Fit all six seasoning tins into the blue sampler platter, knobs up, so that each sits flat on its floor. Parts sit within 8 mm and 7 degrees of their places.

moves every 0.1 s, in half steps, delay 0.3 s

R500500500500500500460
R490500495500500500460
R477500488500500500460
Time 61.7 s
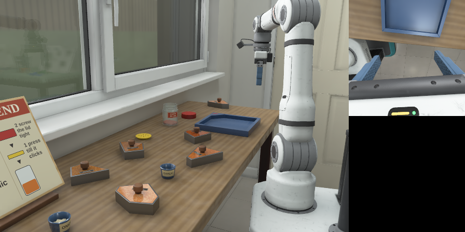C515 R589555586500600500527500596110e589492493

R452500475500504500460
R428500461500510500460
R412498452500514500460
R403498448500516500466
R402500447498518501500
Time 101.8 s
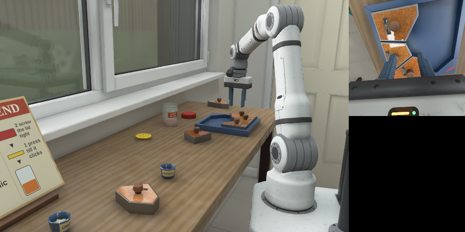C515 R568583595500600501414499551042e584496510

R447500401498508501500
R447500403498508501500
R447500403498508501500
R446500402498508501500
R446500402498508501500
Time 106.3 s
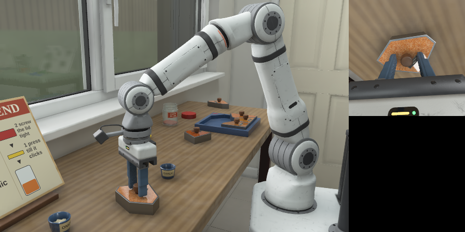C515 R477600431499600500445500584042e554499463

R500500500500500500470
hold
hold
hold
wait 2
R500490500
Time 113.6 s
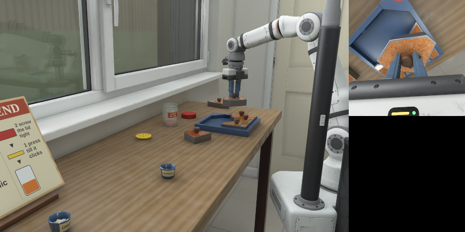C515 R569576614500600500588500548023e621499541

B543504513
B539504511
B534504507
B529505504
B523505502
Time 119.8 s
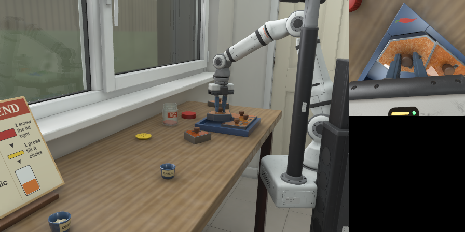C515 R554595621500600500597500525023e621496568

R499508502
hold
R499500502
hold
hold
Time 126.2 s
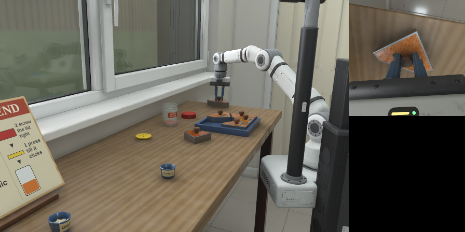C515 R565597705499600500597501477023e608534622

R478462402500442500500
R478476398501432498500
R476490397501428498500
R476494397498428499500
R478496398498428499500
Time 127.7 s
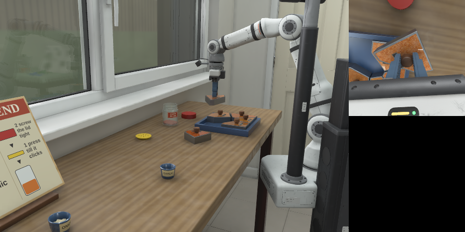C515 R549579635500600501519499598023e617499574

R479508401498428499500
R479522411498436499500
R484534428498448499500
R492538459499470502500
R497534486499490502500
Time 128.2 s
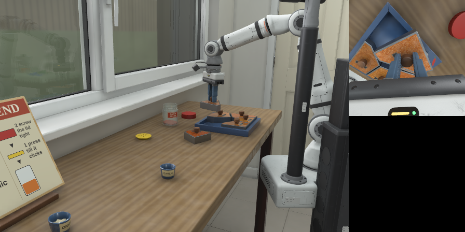C515 R543580610500600501460499592023e620495563

R500520500
hold
R502498501500500500500
hold
hold
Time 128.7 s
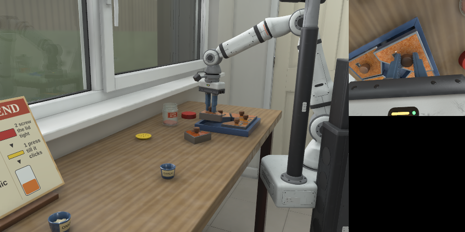C515 R540589598499600500433500574023e619495561

R501502498
R501506496
R501510498
R500510500
R500510500
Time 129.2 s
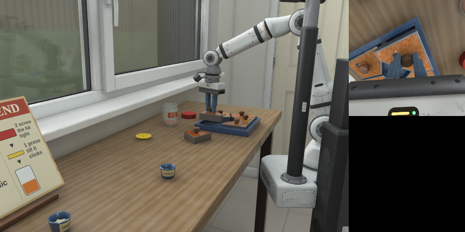C515 R541589597499600500433500574023e619495561

R501508498
R500508500
R500508500
R500510500
R500510500
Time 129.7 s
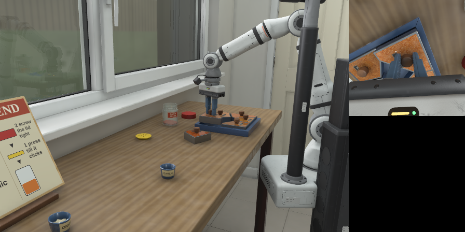C515 R541592597500600500433500574023e618496561

R500510500
R500508500
R498508499
R498508499
R498510499
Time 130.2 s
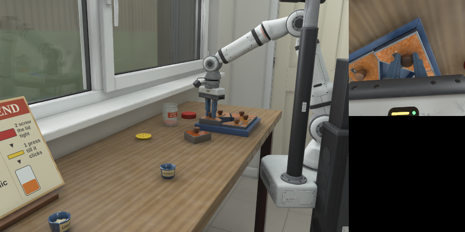C515 R540595597500600500433500574023e617496562

R498510499
hold
hold
R500498500500500500500
hold
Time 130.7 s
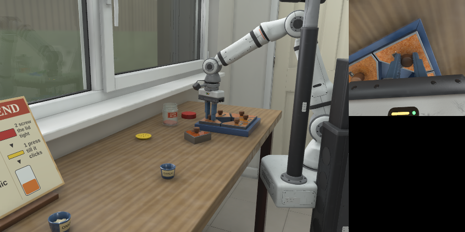C515 R540598597500600500433500574023e616497563

R500500500500500500519
hold
hold
hold
hold
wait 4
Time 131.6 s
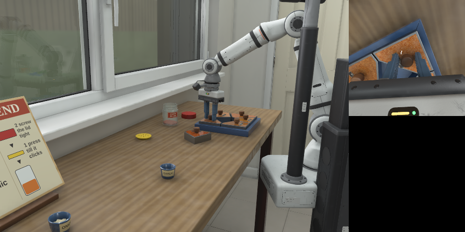C515 R540598597500600500433500574037e615497563

hold
R500484500
R498466493
R489444472
R478434449500502500500
R468444426500504500500
R461466409500506500500
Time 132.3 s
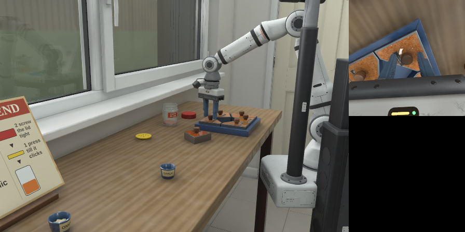C515 R540594597500600500433500574042e617496562

R456484399500506500500
R455494396500506500500
R458504401498506499500
R461510409497506501500
R472514432
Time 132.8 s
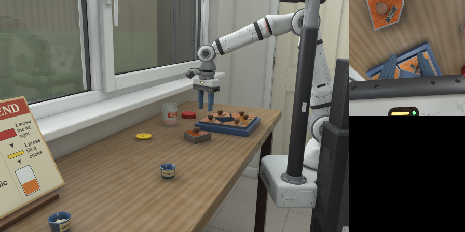C515 R531583576500600501436499577042e617495555

R483514460
R491510484
R498504495500500500500
hold
hold
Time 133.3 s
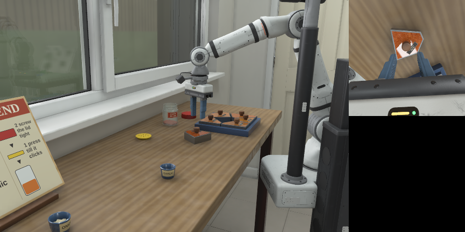C515 R523585556500600500439500579042e611497551

R499514502
R497530501
R497542501
R499544502
R501540503
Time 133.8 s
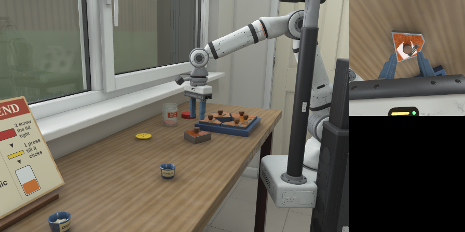C515 R522586555499600500439500579042e610498551

R499536502
R500528500
R500518500
R500506500
hold
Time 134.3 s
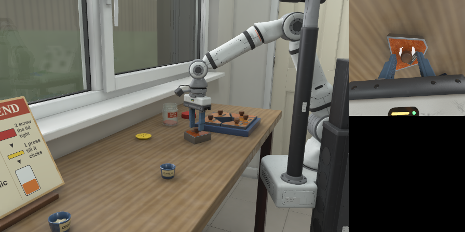C515 R522597556500600500439500579042e606499551

hold
hold
R500500500500500500470
hold
hold
hold
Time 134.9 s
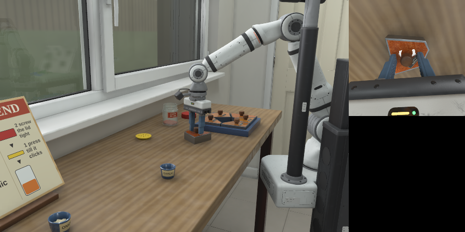C515 R522600556500600500439500579042e605500551

hold
hold
R500498500
R500486500
R501466503
R507440509
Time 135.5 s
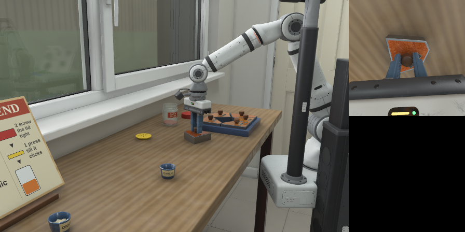C515 R522600556500600500439500579023e605500551

R514422520500506500500
R526430533500530500500
R537450545500554500500
R541470549500566500500
R540478549500570500500
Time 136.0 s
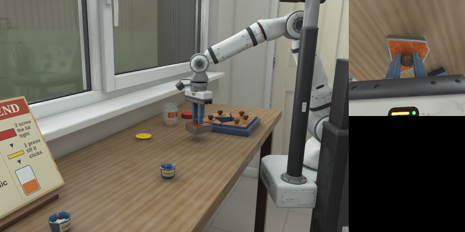C515 R523589558499600500440500580023e610497551

R538486548500572500500
R539490551500574500500
R539494551501574498500
R541496549501572498500
R540498549500572500500
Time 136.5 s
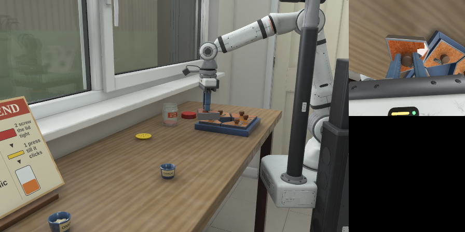C515 R532580569499600500488500599023e621494554

R541498549500572500500
R539500551500572500500
R540500549500572500500
R540502549500572500500
R540506549500570500500
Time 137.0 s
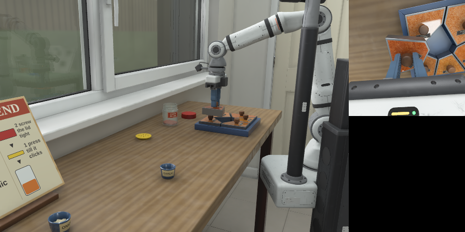C515 R543579582499600500553500585023e628493555

R540520549501556498500
R537532545501540498500
R523538530500520500500
R508534512502506501500
R502520501
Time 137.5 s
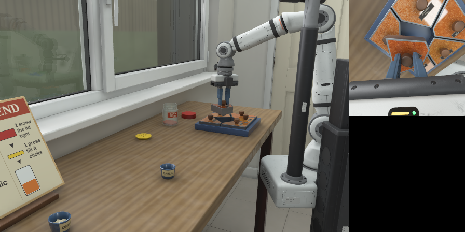C515 R555582597499600500595501531023e632492556

R499506497
hold
hold
R500500500
R500504500
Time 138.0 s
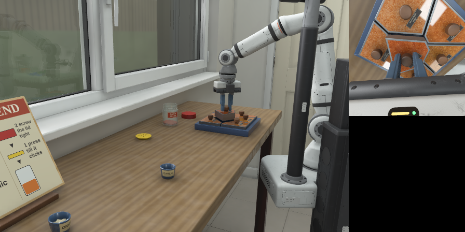C515 R558589601500600500597500522023e631492557

R500508500
R500508500
R500508500
R500510500
R500510500
R500508500
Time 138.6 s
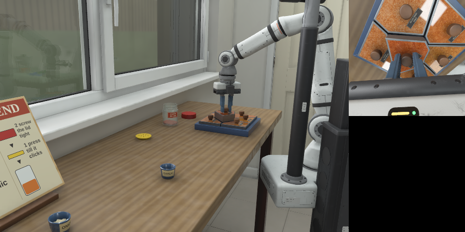C515 R558590601500600500597500523023e631493558

R500508500
R500510500
R500510500
R500510500
R500508500
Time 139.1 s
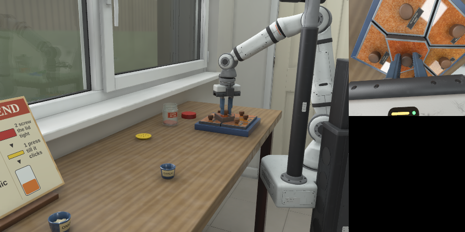C515 R558593601500600500597500523023e629493558

R500508500
R500510500
R500510500
R500508500
R500504500
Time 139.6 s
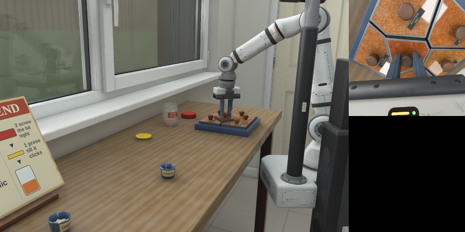C515 R557596601500600500597500523023e628493559

hold
hold
R500502500500500500519
hold
hold
hold
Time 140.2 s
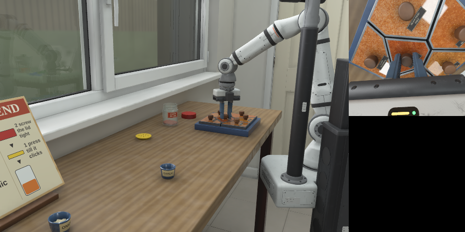C515 R557598601500600500597500523023e627493560

hold
hold
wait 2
R500488500500500500540
R500474500500500500540
R500452500500500500540
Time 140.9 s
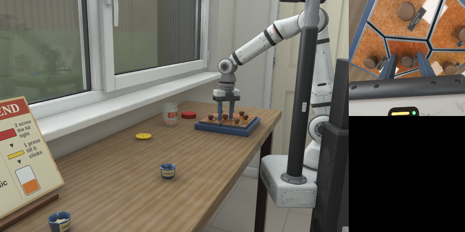C515 R557598601500600500597500523042e627493560

R500434500500500500540
R501420498500500500540
R501414498500500500540
R500416500500500500534
R499426502
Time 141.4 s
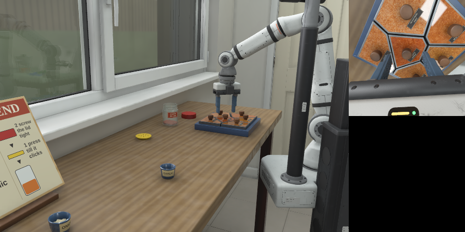C515 R557588601500600500597500523067e631492557

R500446500
R500466500
R500484500
hold
hold
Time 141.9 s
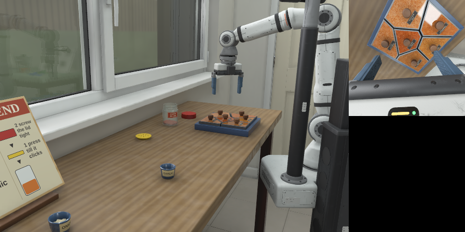C515 R558568601499600501597500523110e636492554

hold
hold
hold
hold
hold
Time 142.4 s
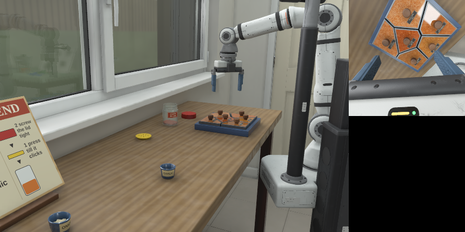C515 R558566601500600500597500523110e637492554

hold
hold
hold
hold
hold
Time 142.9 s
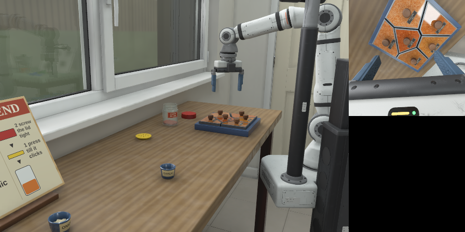C515 R558566601500600500597500523110e637492554

done
